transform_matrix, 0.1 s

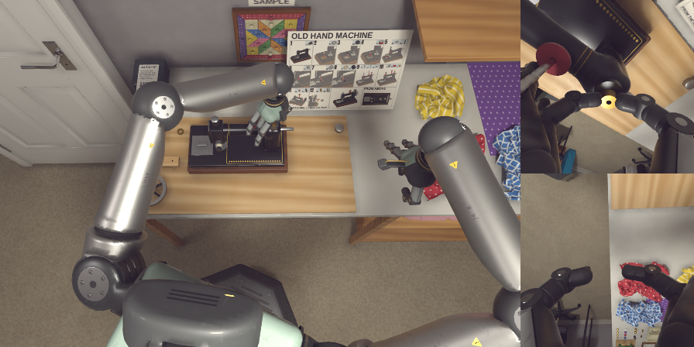R 544 -270 378, 0 0 -100, 89 45 0, 30, tips 0 -25 129, 23 102 129, 0 23 131, -23 103 129. L 643 115 218, -1 -1 -100, 86 -51 0, 12, tips 0 17 129, 23 -78 145, 0 -12 130, -23 -78 145. Base. Camera 155 -66 1199, 31 14 -94, 40 -92 -1
right matrix: -0.448 0.894 -0.003 0.544 0.894 0.448 0.000 -0.270 0.001 -0.003 -1.000 0.378; gripper: 0.030; thumb: 0.000 -0.025 0.129; index: 0.023 0.102 0.129; middle: 0.000 0.023 0.131; ring: -0.023 0.103 0.129
left matrix: 0.507 0.862 -0.008 0.643 0.862 -0.507 -0.010 0.115 -0.012 -0.002 -1.000 0.218; gripper: 0.012; thumb: 0.000 0.017 0.129; index: 0.023 -0.078 0.145; middle: 0.000 -0.012 0.130; ring: -0.023 -0.078 0.145
base: 0.000 0.000 0.000

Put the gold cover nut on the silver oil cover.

right matrix: -0.448 0.894 -0.003 0.544 0.894 0.448 -0.001 -0.270 0.000 -0.003 -1.000 0.378; gripper: 0.031; index: 0.023 0.103 0.129
left matrix: 0.477 0.879 -0.008 0.644 0.879 -0.477 -0.009 0.116 -0.012 -0.003 -1.000 0.218; gripper: 0.000; thumb: 0.000 0.012 0.127; middle: 0.000 -0.005 0.127
